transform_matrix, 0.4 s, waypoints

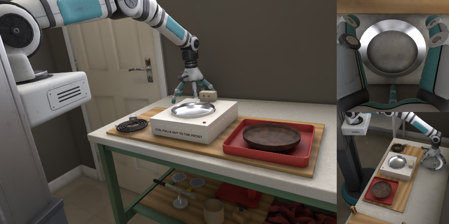R 743 -224 897, 0 0 -100, 94 35 0, 158, tips 0 -103 138, 98 -32 139, 61 83 139, -60 84 138, -98 -32 138. Base. Camera -338 -517 1211, 88 35 -31, 33 -94 -12
matrix: -0.350 0.937 0.002 0.743 0.937 0.350 0.000 -0.224 0.000 0.002 -1.000 0.897; gripper: 0.158; thumb: 0.000 -0.103 0.138; index: 0.098 -0.032 0.139; middle: 0.061 0.083 0.139; ring: -0.060 0.084 0.138; little: -0.098 -0.032 0.138
base: 0.000 0.000 0.000

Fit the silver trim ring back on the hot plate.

matrix: -0.350 0.937 0.001 0.743 0.937 0.350 0.000 -0.224 0.000 0.001 -1.000 0.882; thumb: 0.000 -0.098 0.141; index: 0.093 -0.030 0.142; middle: 0.057 0.079 0.142; ring: -0.058 0.080 0.141; little: -0.095 -0.031 0.141
